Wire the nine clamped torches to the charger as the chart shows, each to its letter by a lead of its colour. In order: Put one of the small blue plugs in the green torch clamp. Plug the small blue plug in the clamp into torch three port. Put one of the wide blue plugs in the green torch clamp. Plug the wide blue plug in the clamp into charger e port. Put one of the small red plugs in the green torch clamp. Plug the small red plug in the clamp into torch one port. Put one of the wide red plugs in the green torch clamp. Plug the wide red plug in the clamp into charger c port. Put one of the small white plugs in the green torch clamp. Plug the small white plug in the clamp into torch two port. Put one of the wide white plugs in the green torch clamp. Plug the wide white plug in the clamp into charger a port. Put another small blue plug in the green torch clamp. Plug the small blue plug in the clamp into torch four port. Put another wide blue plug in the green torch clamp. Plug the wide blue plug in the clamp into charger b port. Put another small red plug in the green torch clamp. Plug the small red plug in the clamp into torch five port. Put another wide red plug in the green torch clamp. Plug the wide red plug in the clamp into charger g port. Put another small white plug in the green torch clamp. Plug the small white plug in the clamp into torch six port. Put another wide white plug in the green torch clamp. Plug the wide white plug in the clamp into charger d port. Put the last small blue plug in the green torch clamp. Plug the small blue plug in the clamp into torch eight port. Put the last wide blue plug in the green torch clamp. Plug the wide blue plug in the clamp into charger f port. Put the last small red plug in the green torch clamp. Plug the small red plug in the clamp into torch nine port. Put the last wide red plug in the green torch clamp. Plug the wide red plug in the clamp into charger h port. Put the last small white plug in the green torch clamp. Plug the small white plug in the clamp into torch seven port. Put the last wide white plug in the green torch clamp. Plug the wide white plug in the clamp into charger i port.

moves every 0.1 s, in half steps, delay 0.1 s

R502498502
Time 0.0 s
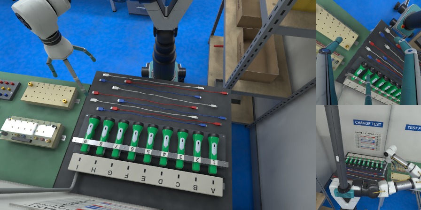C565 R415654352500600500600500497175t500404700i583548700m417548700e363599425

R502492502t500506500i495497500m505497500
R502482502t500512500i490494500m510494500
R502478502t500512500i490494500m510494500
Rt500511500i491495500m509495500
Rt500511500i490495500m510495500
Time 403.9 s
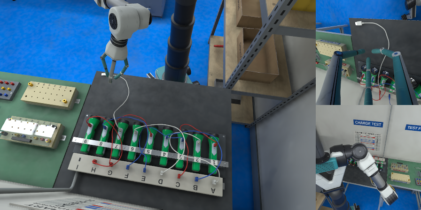C565 R443669363463592489579525444025t500481700i516510700m484510699e425614450

R486526575524480528500
R492514549
hold
R500500506504500504500
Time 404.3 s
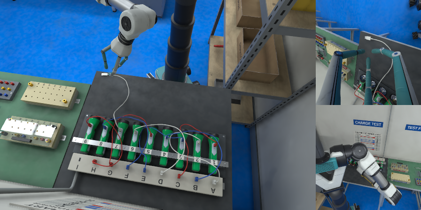C565 R440673375451587495579542456025t500481700i516510700m484510699e423610451

R502500502502500502500
hold
R502498500
hold
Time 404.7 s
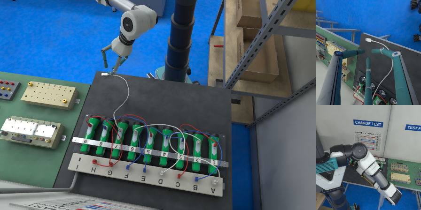C565 R440673376450586496579544457025t500481700i516510700m484510699e423611450

hold
hold
R504498498
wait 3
R487506513505490510500
R472514528511482517500
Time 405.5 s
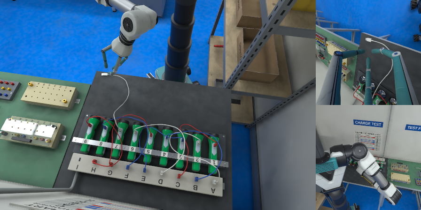C565 R440673375449586496579545458025t500481700i516510700m484510699e422611450

R461522537518476525500
R461528539522476526500
R466538531526478526500
R474548522530482524500
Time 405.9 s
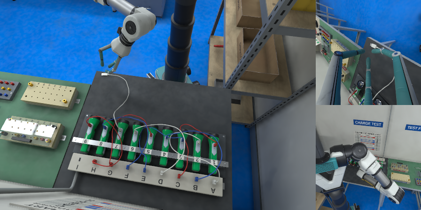C565 R433677381439579498576559474025t500481700i516510700m484510699e418607449

R481558509534488524500e526540468
R486560503534492522500e580572502
R494546500527496516500e588570520
hold
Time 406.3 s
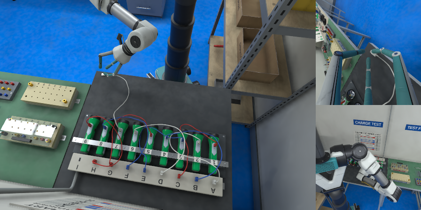C565 R429685383430572506571570488025t500481700i516510700m484510699e421611445

hold
hold
hold
hold
R500512498500492500500
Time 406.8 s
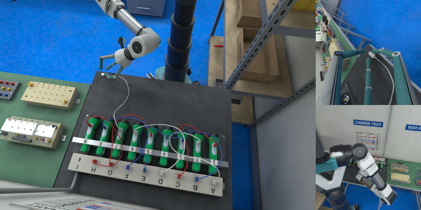C565 R429687383429569509569572492025t500481700i516510700m484510699e429617448

R496524496500484500500
R496530496500482500500
R498528498
R500522498
